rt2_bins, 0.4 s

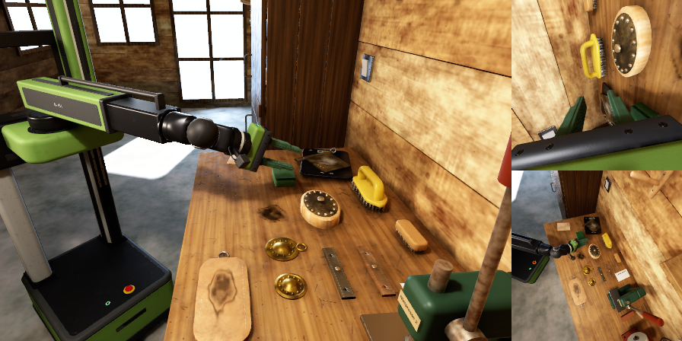R 853 303 139, 45 80 -39, -19 -34 -92, 40. Camera 1275 -345 495, -58 68 -46, 76 65 0

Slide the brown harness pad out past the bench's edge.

0 160 61 128 126 128 114 161
